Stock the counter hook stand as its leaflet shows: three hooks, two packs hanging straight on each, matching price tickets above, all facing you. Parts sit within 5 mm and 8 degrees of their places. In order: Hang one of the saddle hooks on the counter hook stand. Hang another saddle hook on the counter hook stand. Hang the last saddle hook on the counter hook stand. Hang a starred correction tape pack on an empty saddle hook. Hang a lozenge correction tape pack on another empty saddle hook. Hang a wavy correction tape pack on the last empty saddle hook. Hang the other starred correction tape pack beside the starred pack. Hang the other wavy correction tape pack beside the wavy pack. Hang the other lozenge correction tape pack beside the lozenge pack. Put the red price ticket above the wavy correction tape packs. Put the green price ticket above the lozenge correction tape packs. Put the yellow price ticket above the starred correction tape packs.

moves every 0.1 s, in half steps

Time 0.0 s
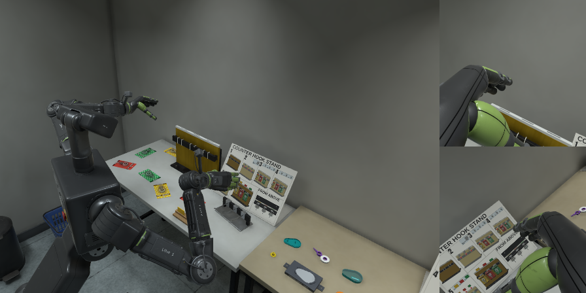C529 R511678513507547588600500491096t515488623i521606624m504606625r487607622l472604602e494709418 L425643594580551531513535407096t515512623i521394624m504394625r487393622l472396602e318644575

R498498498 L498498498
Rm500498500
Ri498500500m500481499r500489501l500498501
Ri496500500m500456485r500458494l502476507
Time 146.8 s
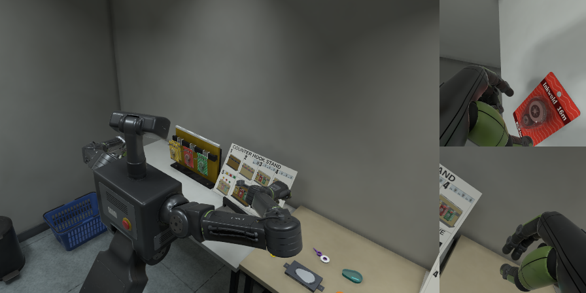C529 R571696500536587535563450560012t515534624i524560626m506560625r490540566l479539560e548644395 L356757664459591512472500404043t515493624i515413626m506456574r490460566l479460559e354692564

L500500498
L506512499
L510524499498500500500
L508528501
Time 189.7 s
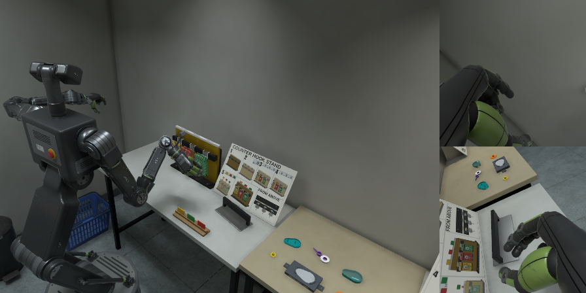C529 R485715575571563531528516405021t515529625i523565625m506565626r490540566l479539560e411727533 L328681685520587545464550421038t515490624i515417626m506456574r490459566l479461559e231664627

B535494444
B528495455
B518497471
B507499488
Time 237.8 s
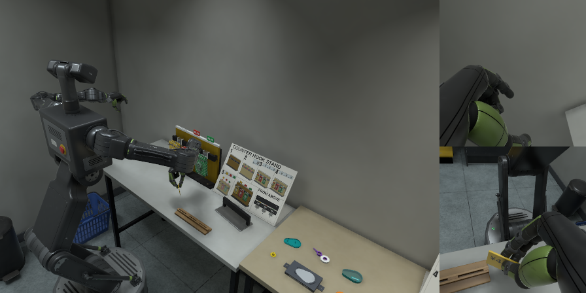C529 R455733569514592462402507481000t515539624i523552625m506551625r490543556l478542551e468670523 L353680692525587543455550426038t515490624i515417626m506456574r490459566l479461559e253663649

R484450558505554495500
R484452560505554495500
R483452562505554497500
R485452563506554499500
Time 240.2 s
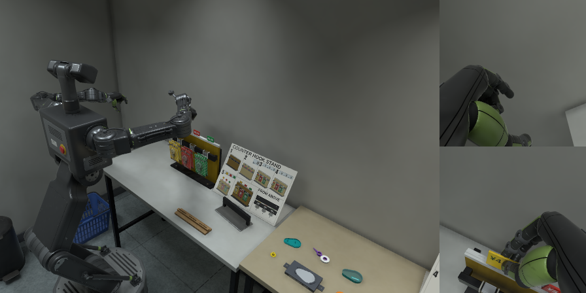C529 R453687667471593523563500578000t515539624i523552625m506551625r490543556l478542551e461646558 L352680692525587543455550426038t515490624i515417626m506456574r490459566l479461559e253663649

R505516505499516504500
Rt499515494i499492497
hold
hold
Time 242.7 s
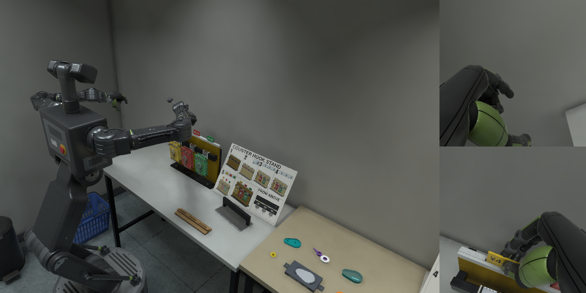C529 R454695668478593530566492574000t515539624i524552625m506551625r490543556l478542551e461651558 L352680692525587543455550426038t515490624i515417626m506456574r490459566l479461559e253663649

R501498496
hold
hold
R500498498
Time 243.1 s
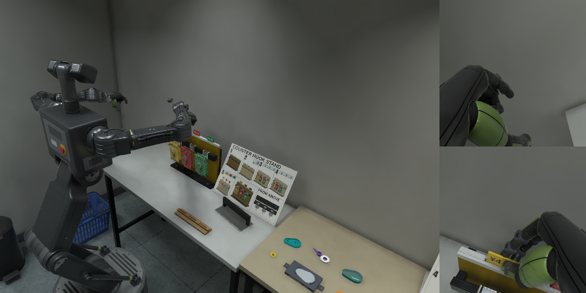C529 R454695668477593530566492574000t515539624i524552625m506551625r490543556l478542551e461651558 L352680692525587543455550426038t515490624i515417626m506456574r490459566l479461559e253663649

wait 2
Rt500511496i498494498m500494497
Rt500504499i499498499m500498499
Rt500499500i500501500m500501500
Rt500497500i500503500m500503500
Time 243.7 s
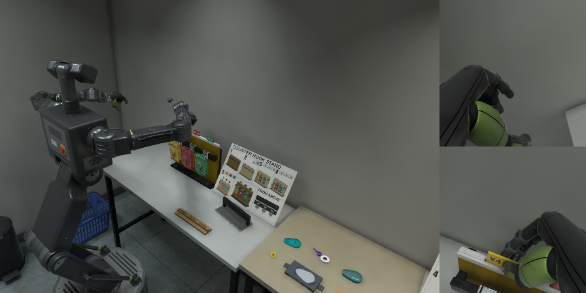C529 R454695668477593530566492574000t515538624i524552626m506552626r490543556l478542551e461651558 L352680692525587543455550426038t515490624i515417626m506456574r490459566l479461559e253663649

Rt500495500i500505500m500505500
Rt500494500i500509500m500509500r500499502l500498504
Rt500496500i500506500m500507500r500498506l500499503
Rt500499500m500504500r500499504l501498506
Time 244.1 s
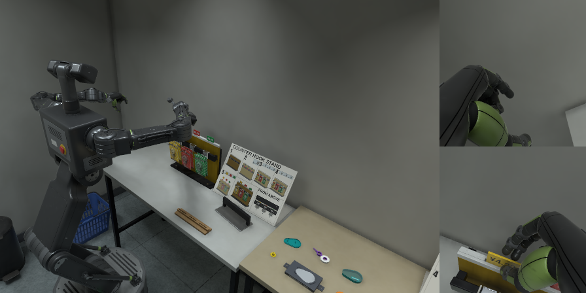C529 R454695668477593530566492574013t515532624i524560625m506560626r490542559l478540554e461651558 L352680692525587543455550426038t515490624i515417626m506456574r490459566l479461559e253663649

R501494496t500501500r500499503
R501480496r500500502l500500503
R501466496l500500502
R501458496r500500502l500500502
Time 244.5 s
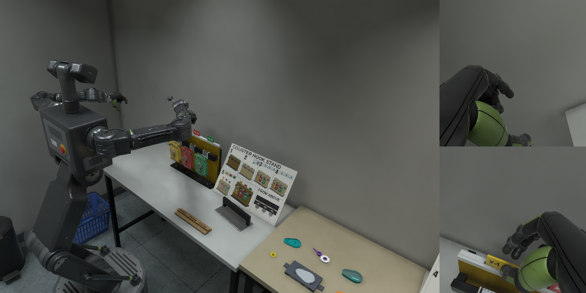C529 R454692668477593530566492574013t515533624i524560626m506561626r490541562l478540558e461650558 L352680692525587543455550426038t515490624i515417626m506456574r490459566l479461559e253663649

R501460496r500500502
R501476496r500500502
R500490498r500500502
hold
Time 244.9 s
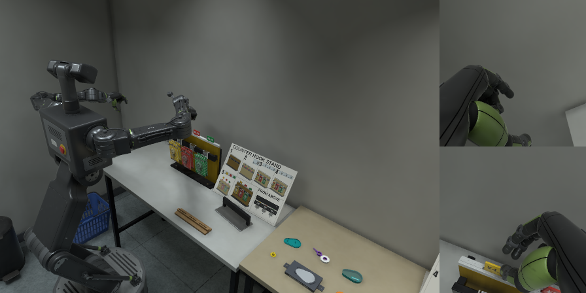C529 R454687668477593530566492574013t515533624i524560626m506561626r490541565l478539559e461647558 L352680692525587543455550426038t515490624i515417626m506456574r490459566l479461559e253663649

Rr500499501
R499494494
R494480483500500498500
R490464470
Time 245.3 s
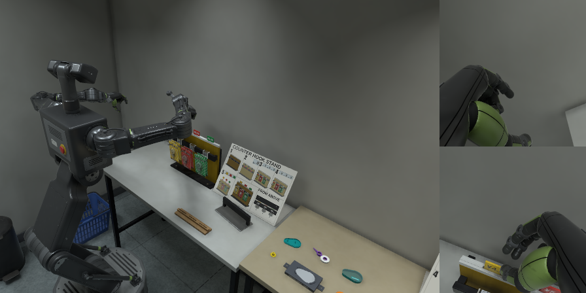C529 R453684666478593530566491574013t515533624i524560626m506561626r490540566l478539559e461647557 L352680692525587543455550426038t515490624i515417626m506456574r490459566l479461559e253663649

R481458449498500498500e513474463
R471458429e517470450
R466460421e518478442
R466464423e516484444
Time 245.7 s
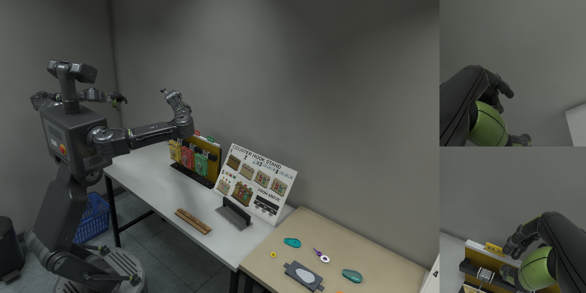C529 R447675651479593530566491574013t515533624i524560626m506561626r490540566l478539559e465641546 L352680692525587543455550426038t515490624i515417626m506456574r490459566l479461559e253663649

R471472433500500502500e510486453
R479480447499500504500
R488490468
hold
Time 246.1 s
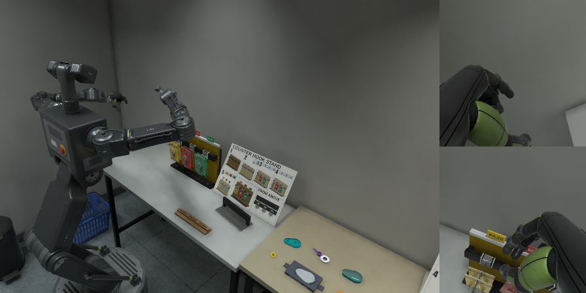C529 R443672642478593530567492574013t515533624i524560626m506561626r490540566l478539559e467639538 L352680692525587543455550426038t515490624i515417626m506456574r490459566l479461559e253663649

hold
hold
R491492479t500494500i500506500m500506500
R482486457500502500500t500482500i500518500m500518500
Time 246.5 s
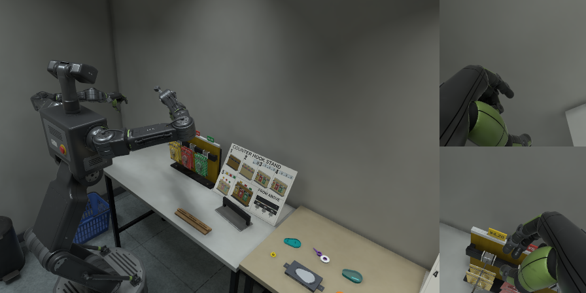C529 R442671640478593530567492574018t515530624i524563625m506564626r490540566l478539559e467639537 L353680692525587543455550426038t515490624i515417626m506456574r490459566l479461559e253663649

R475484434500504500500t500481500i500519500m500518500
R469486419498502502500m500513500
R467486415e504492444
R466486421500498500500e502490442
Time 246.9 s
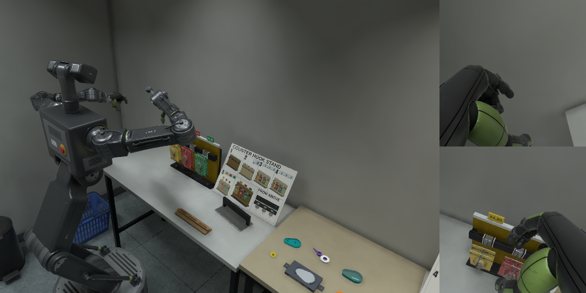C529 R435668623478593530568493573052t515513624i524580626m506580626r490540566l478539559e468637526 L352680692525587543455550426038t515490624i515417626m506456574r490459566l479461559e253663649

R472490436
R480494453500496500500
R487496474
hold
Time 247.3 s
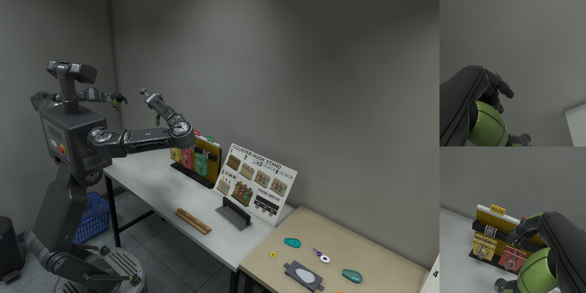C529 R431667615477593530566492574052t515513624i524580626m506580626r490540566l478539559e468637518 L353680692525587543455550426038t515490624i515417626m506456574r490459566l479461559e253663649

R500498498500500500500
hold
hold
hold
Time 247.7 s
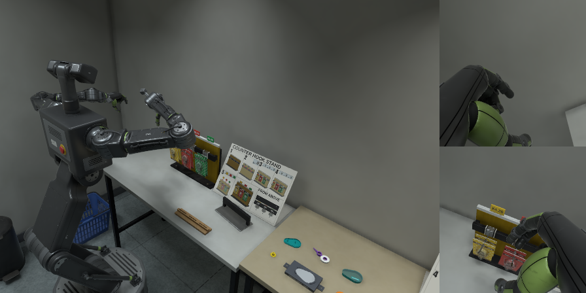C529 R431667615477593530566492574052t515513624i524580626m506580626r490540566l478539559e468637518 L353680692525587543455550426038t515490624i515417626m506456574r490459566l479461559e253663649

hold
hold
hold
hold
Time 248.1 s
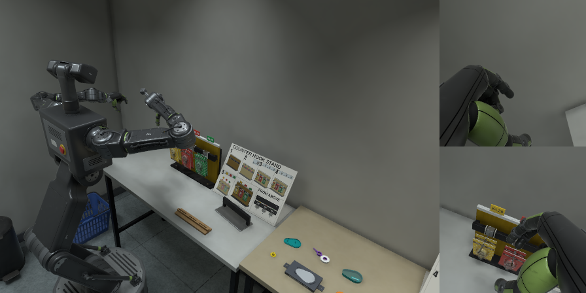C529 R432667615477593530566492574052t515513624i524580626m506580626r490540566l478539559e468637518 L352680692525587543455550426038t515490624i515417626m506456574r490459566l479461559e253663649

done
